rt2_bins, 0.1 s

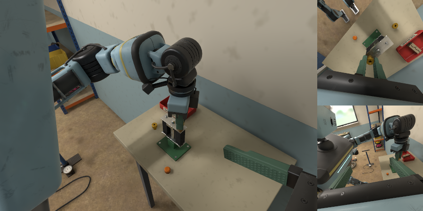R 389 -139 325, -20 94 -29, 98 21 0, 110. L 527 85 153, 0 0 -100, 75 66 0, 20. Base. Camera 303 -189 541, 37 65 -67, 84 -54 -7

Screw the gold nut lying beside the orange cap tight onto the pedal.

0 128 128 128 128 128 128 0 128 128 128 127 128 167 175 128 128 128
